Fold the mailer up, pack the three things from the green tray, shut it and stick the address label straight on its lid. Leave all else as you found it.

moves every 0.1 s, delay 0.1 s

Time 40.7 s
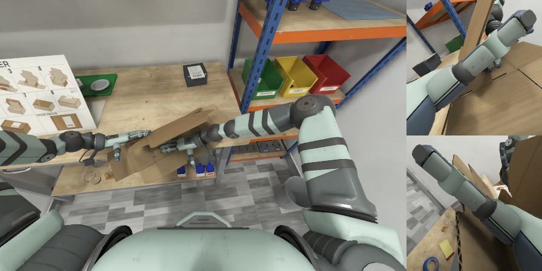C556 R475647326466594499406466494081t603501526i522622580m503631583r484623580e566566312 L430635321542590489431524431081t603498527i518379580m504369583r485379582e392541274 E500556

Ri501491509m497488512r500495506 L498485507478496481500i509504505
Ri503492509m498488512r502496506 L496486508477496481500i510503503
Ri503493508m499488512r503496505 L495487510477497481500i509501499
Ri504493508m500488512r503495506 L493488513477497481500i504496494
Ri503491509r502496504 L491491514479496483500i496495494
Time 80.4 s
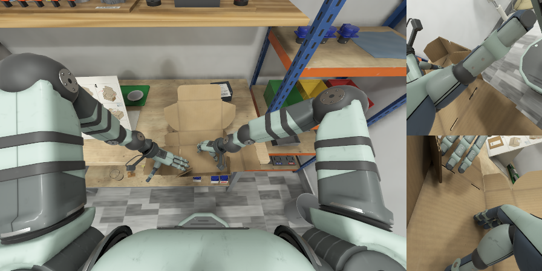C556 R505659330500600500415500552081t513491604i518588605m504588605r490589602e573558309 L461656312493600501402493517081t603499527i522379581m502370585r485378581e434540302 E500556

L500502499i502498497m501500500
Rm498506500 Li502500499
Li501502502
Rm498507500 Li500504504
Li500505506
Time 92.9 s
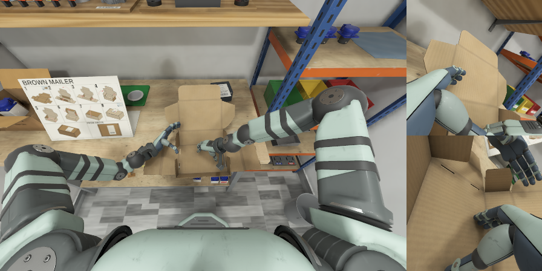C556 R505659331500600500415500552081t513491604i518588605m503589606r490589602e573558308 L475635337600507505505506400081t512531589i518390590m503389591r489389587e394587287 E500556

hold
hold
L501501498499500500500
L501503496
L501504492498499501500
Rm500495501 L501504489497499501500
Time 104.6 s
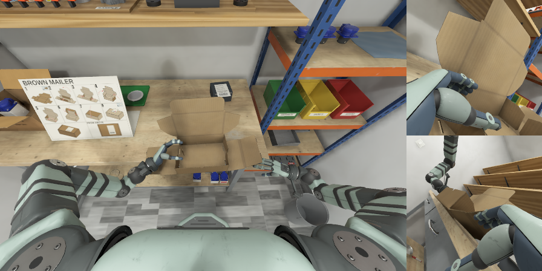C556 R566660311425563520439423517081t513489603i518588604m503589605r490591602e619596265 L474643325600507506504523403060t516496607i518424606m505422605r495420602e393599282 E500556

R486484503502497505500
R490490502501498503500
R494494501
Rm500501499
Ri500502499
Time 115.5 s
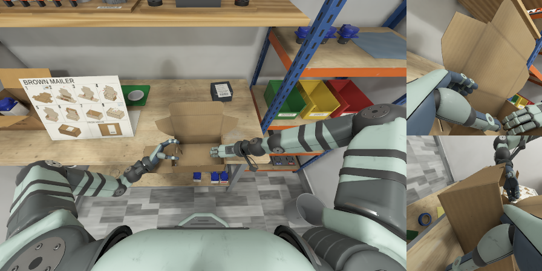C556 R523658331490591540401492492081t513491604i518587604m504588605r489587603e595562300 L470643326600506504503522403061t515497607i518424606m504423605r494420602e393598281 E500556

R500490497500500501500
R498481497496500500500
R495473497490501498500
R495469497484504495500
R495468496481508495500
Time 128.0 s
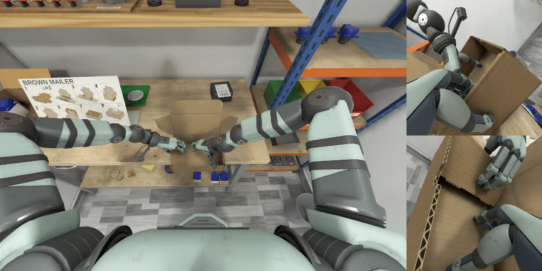C556 R499659332500600501416499554081t512492604i517585605m503592603r489589602e569560310 L469653328521598506402521498042t512488604i517434606m503434606r490434602e399562292 E500556

L495509500502499514500t501493499
L494507500502499513500m500503500r500504500
L494504500503499511500t500504501i500499501m500499501r500497500e509491504
L496502500502499507500i500497501e505495502
Lm500498500r500496500e502499501
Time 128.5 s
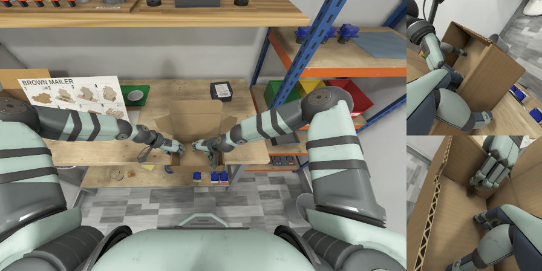C556 R499659332499600501416499554081t512492604i517585605m503593603r489589602e568560310 L465656328499599510400499497034t513482604i517436605m503436605r490438602e404556295 E500556

Lr499497499
Lr500499500
L500501500500500501500t500498500r500501500
Lt500494500r500505500
Lr500505500
L500501500500500501500t500495500r500501500
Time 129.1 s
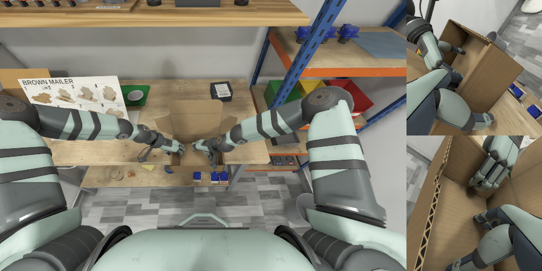C556 R499659332499600501416499554081t512492604i517586605m503593603r489589602e568560310 L465656328496599511400496497039t513485605i518433606m503433605r490435602e405555295 E500556

L499501500500499502500t500495500r500499500
L499500500500499503500t500495500
L499501501501500503500t500495500
L499501501501500503500t500496500
L498501501t500496500i500501500
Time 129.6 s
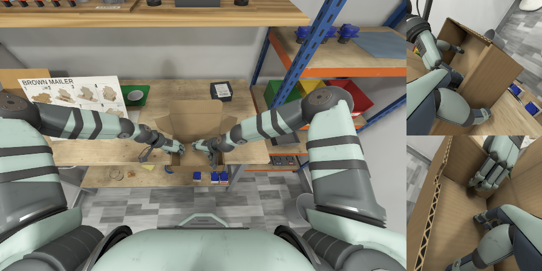C556 R499659332499600501416499554081t512492604i518586605m503593603r489589602e568560310 L465656328493599511400493496032t513477605i518433606m503433605r489435602e406554296 E500556

L498501501500500502500t500495500
L498501501500500502500t500495500i500500499m500501500
Lt500495500m500501500
Lt500495500
Lt501490496i500507500m500504499r500502500
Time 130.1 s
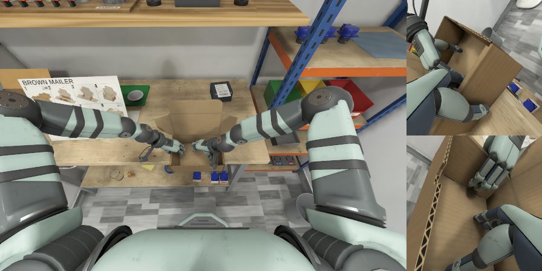C556 R499659332499600501416499554081t512493604i518586605m503593603r489589602e568560310 L464656329490599512401490497027t513471605i518431605m504432605r489434602e407553296 E500556

Lt502478489i500515498m500508498r500504499
Lt504468481i499522496m500512497r500506499
Lr500506499
L500500500500499499500m500511498
L500500500500500497500r501505499
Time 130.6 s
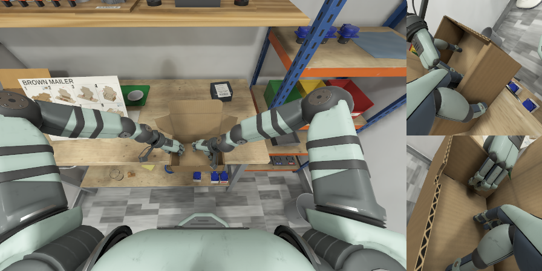C556 R499659332500600501416499554081t512492604i517586605m503593603r489589602e568560310 L464656329490599512401490497019t513467604i517436605m503436604r489437602e407553296 E500556

L501499501501501495500t504471483i500516496m500508498r501505499
L503499501501501494500i500515496m500507498r500505500
L504498501500501494500t504474485r500504500
L506497500500501495500m500505499
L506497500501500496500r500503500
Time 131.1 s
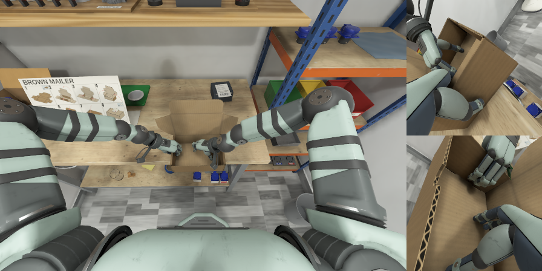C556 R500659332500600501416499554081t512492604i517585605m503592603r489589602e569560310 L463657329497599512400498497004t513460601i517444604m503443603r490443601e404556294 E500556

hold
Lr500504499
L506497501500501499500r500503499
Lr500502499
hold
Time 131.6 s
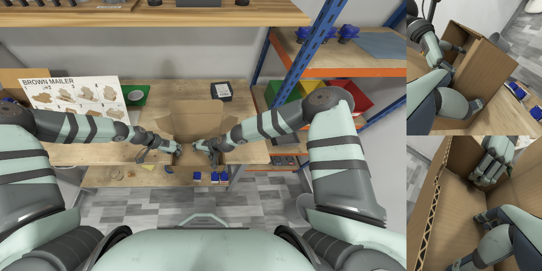C556 R500659332500600501416499554081t512492604i517586605m503592603r489589602e569560310 L463657328500599512400501497004t513460602i517444604m503443604r490443602e403556293 E500556

Lt504477487m500504499r500503499
L506498500502500499500t503483491i500507498m500502499
L506500500505500498500t502487494i500504499m501500500r500502499
L506503499509501498500t501490496i500502500m500499500
L505506499513501497500t501492497i500501500m500499501r500501500
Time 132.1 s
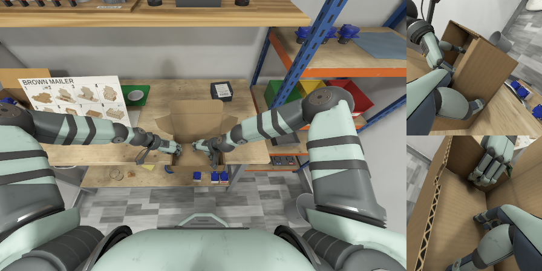C556 R500659332500600501416499554081t512492604i517586605m503592603r489589602e569560310 L463657329501599515400501497005t513461602i518444604m503443604r490443601e402557293 E500556

L505509499515501497500t501493497i499500500m500499500
L504511499515501498500t501493497i500499500m500499500
L503512497512501499500t500491496m500499500r500499501
L502513496508501500500t499490496
L501514497505501501500m500499500
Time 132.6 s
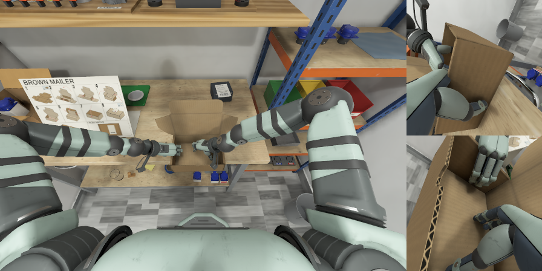C556 R500659332500600501416499554081t512492604i517586605m503593603r489589602e569560311 L464658330506592539400507499011t515465604i517443604m504441604r490443602e397561290 E500556

Lt499489496r500499500
Lt498490496i500499500
hold
hold
L501514496504501501500r500501500
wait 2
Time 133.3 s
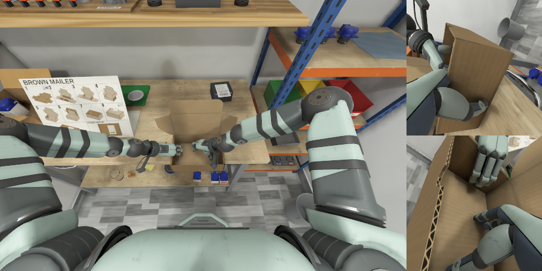C556 R499659332500600501416499554081t512492604i517586605m503593603r489589602e569560311 L464658330507592540400508499012t515466604i518442604m504441604r489443602e396562290 E500556

Lr500499500
hold
hold
Lr500501500
hold
hold
Lr500499500
hold
hold
Lr500501500
hold
hold
Lr500499500
hold
hold
Lr500501500
Lr500501500
hold
hold
Lr500499500
hold
hold
hold
Lr500501500
hold
hold
hold
Lr500499500
hold
hold
hold
Lr500501500
hold
hold
hold
Lr500499500
hold
hold
hold
Lr500501500
hold
hold
hold
Lr500499500
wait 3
R504506497 Lt499488495i500501500r500501500
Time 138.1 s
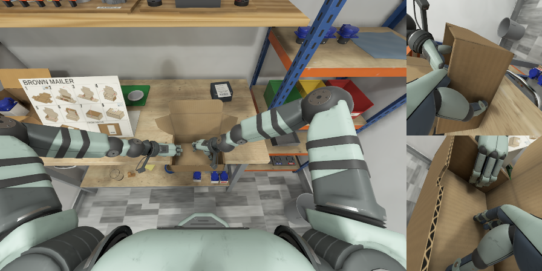C556 R500659332500600501416499554081t512492604i517586605m503593603r489589602e569560311 L464658330506592540400508498012t515466604i518442604m504441604r489442602e396562290 E500556

R504499497 L501512496t500481492i500505499m500502500r500502499
R504486497 L501510496t500480491i500506499m500503500e498510500
R503471497t500499500i500502499 L501508497t500481491i500505499r500502500
R502459497 L500505498t501482492i500505499m500503499r500503500
R501455497 L501503499
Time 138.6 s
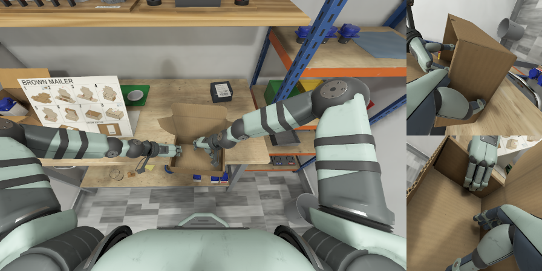C556 R500650330502600499416503553081t512491604i517586605m503588605r489589602e569553308 L464658329506591540400507499006t514461603i518444604m504442604r489441602e395562288 E500556

R501460498500500499500e506473487 L502502504i500506499
R501470499 L502501511t501482491i499507498m500504499r501504499
R502484499 L503501522502501501500
R503494500 L504502529
R508493498 L504502530t500482491i500508498
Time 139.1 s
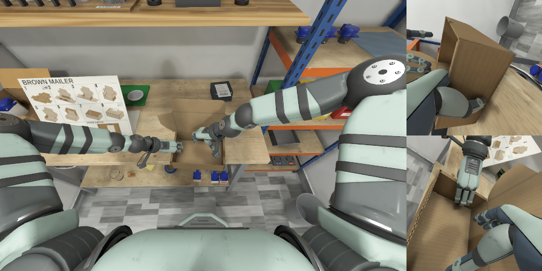C556 R501633330503600499415503553081t512491604i517585606m503588605r489589602e572540302 L464657335506591541400506501005t515461603i517444604m504442604r490441602e398561290 E500556

R513488494 L503502530
R514487493 L503502522
R513489494 L503501514t499482491
R507494496 L502501508503501499500
R502499499
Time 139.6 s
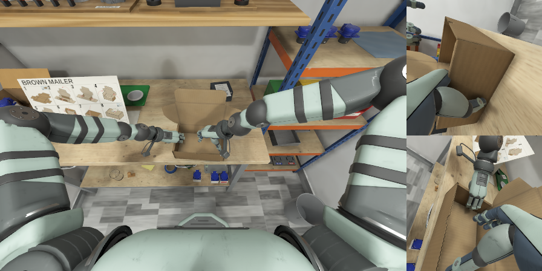C557 R506628327503600499416503553081t512491604i517585606m503588605r489589602e578535297 L465657346505591540400506501005t516461603i518444604m504442604r490441602e403562295 E500556

L500502501502500500500
hold
R500500499
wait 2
R501500499
R501499499
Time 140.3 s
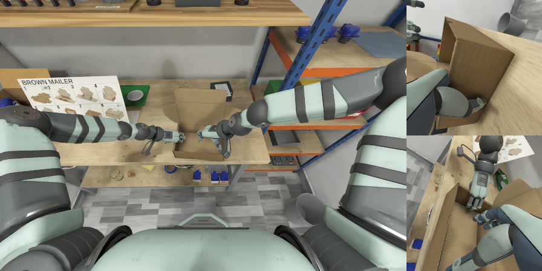C557 R507627327503600498415503553081t512491604i517585606m503588605r489589602e579535296 L465657347506591541400506501005t516461603i518444605m504442604r490441602e404562296 E500556

hold
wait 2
Lt499491496i500504499m500502500r500502500
Lt500499500i500501500m500501500r500501500
Lt500501500i500499500m500499500r500499500
hold
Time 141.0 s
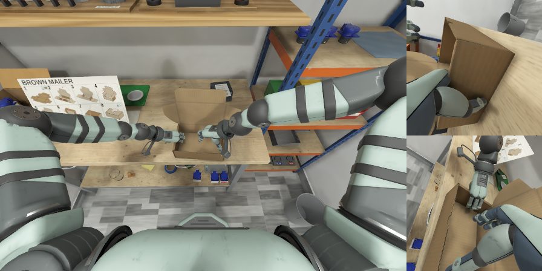C557 R507627327503600498415503553081t512491604i517585606m503588605r489589602e579535296 L465657347506591541400506501007t516462604i518443605m504442605r490441603e404562296 E500556

Lt499500499i500499500m500498500r500498500
Lt499500499i500498500m500498500r500498500
Lt499504500i500495500m500495500r500495500
Lt498515500i500491500m500491500r500492500
Lt497523501i500488501m500489501r500490500
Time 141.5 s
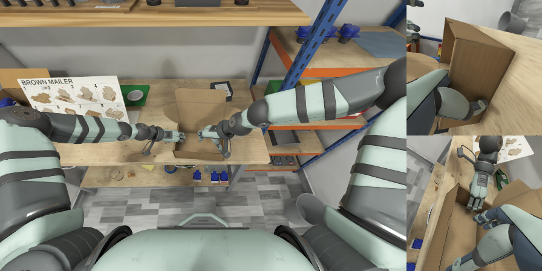C557 R507627327503600498415503553081t512491604i517585606m503588605r489589602e579535296 L466657347506591542400506501015t516466604i518439605m504438605r490437603e404562295 E500556

Lt498521501i500487501m500488501r500489500
Lt499517500i500488500m500488500r500489500
Lt499513500i500488500m500489500r500489499
Lt500512500m500489500r500489499
Lt500512500i500492499m500489499r500489500
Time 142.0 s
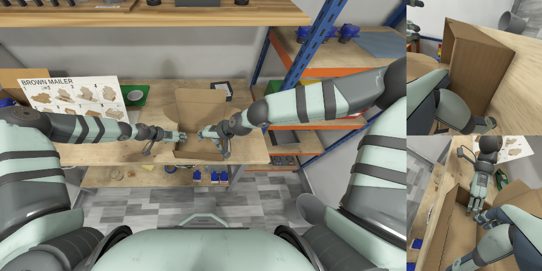C557 R507627327503600498415503553081t512491604i517585606m503588605r489589602e579535296 L466657347506591542400506501062t513494605i518419606m503419606r490420602e404562295 E500556

Lt500512500i500490497m500489498r500489499
Lt500511499i500488495m500489496r500490497
Lm500493497
Lt500504499i500497498m500497498r500498499
Lm500501500r500501500
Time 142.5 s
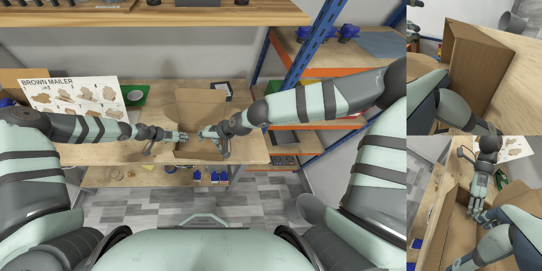C557 R507627327503600498415503553081t512491604i517585606m503588605r489589602e579535296 L466657347506591542400506501081t513509604i518405601m503404602r490405600e404562295 E500556

L499501498i500502501m500502501r500502501
L499497498499501499500i500502502m500503502r500503501
L500491498497501498500i500503502m500503502r500503502
L502481498493500500500i500503502m500503502r500503502
L504471496488500502500i500503501m500503501e505480499
R502500498 L502463493482499503500i500502501e506475497
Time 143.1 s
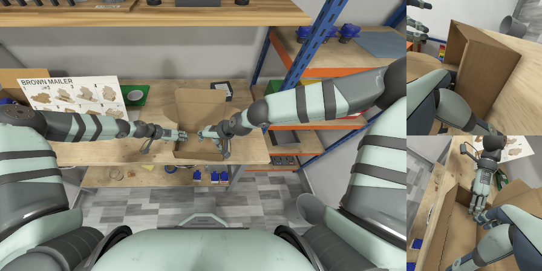C557 R507627327503600498415503553081t512491604i517585606m503588605r489589602e579535296 L465655346508592538400508501081t513511603i518408603m503407604r490408601e404559294 E500556

L496457491478497503500
R509499496500500501500 L487460486480494502500
R520497493501499502500 L475471477486490499500
R531496490502498503500 L464485467492486497500
R539496487503498505500 L458496461498483497500
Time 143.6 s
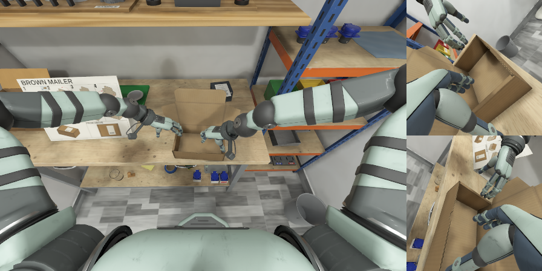C557 R511627325501600499415502553081t512491604i517585606m503588605r489589602e584535293 L459634338504600504401504489081t513511603i518410604m503410605r490410602e401546286 E500556

R542496486503499505500 L458502460501481498500
R540496487503499504500e547518465 L461503463501483498500e459525440
R536497489502498504500e541520465 L465503468501485498500
R527498493501498503500 L473503476501488499500e476544449
R520499495501499502500 L481503483501492499500e485558459
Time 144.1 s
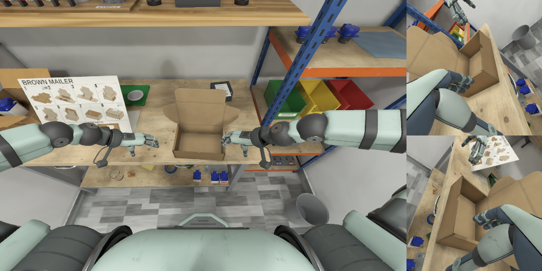C556 R532625320493600504414491550081t512491604i517585606m503588605r489589602e610543276 L438634319508600506410509458081t513511603i518410604m503410605r490410602e378557255 E500556

R516499496 L484502487500494499500e494574469
R515498496501500501500 L485501486500494500500
R515498495501499502500 L484501485500493500500
R519498494501499502500 L481502482500492500500
R529497492502500502500 L472502474501488499500
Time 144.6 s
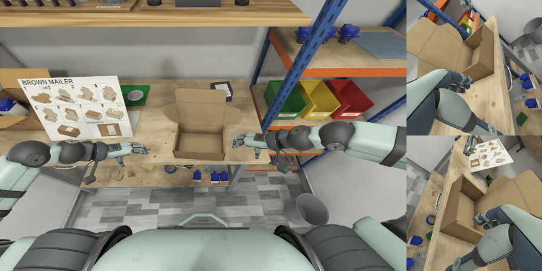C557 R542625318489599506414487549081t512491604i517585606m503588605r489589602e620550265 L429635311510599508417512446081t513511603i518410604m503410605r490410602e376593236 E500556

R538496490503499503500 L464503466501484498500e518528448
R538496488503498504500 L461504463501484498500e517508443
R536497488502498504500e505575465 L462504465500484499500e516495445
R533498491502498503500e498551474 L466503470500485499500e515489453
R528499493501499502500e497526480 L473502478501489499500e513488464
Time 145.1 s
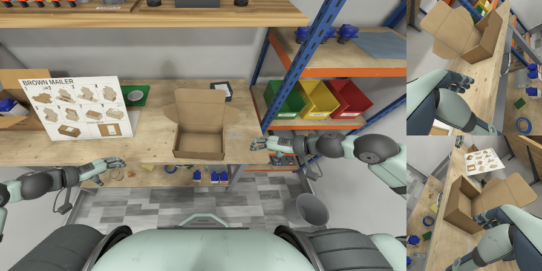C556 R557623314482598510414479546081t512491604i517585606m503588605r489589602e628581244 L413637296511599512432516428081t513511603i518410604m503410605r490410602e386604210 E500556

R518498495500500501500e498510487 L481502485501493500500e509489477
R508499498 L491501493
R503500499 L498500498500499500500
R501500500 L500500500
hold
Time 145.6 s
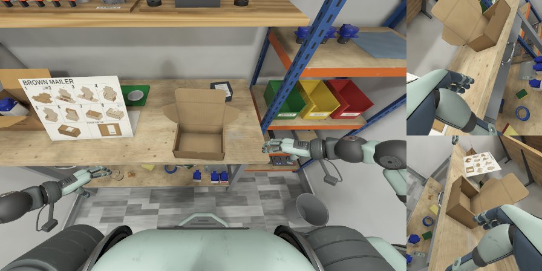C556 R568623311478597511414476545081t512491604i517585606m503588605r489589602e627588238 L403638287510598515444517419081t513511603i518410604m503410605r490410602e390600199 E500556

hold
hold
L500499498
hold
L501499498
hold
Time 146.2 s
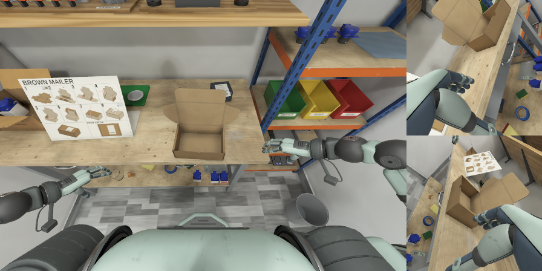C556 R568623311479597511414476545081t512491604i517585606m503588605r489589602e627588238 L403638287510598514444517419081t513511603i518410604m503410605r490410602e390600198 E500556

L500500499
hold
B500502496
B500507487
B500514475
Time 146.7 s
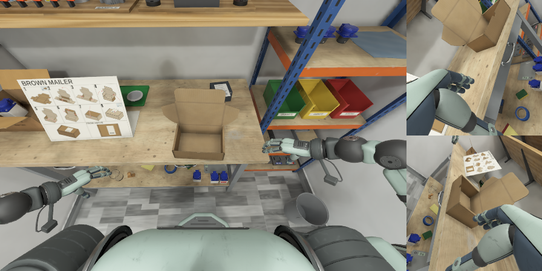C556 R568623311479597511414476545081t512491604i517585606m503588605r489589602e627588238 L403638286509599514444517419081t513511603i518410604m503410605r490410602e391600198 E500556

B501520463
B501524452
B501529443
B502533436
B503536431
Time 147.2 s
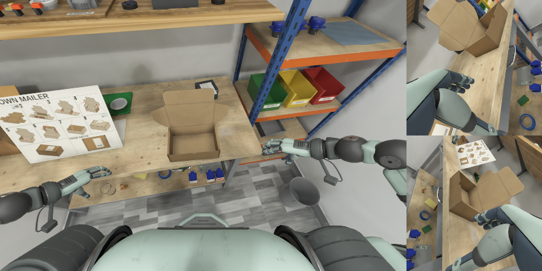C556 R568623311479597511414476545081t512491604i517585606m503588605r489589602e628588241 L403638287510598514444517419081t513511603i518410604m503410605r490410602e393600196 E500556

B503537427
B502538425
B502538425
B502536428
B502534433
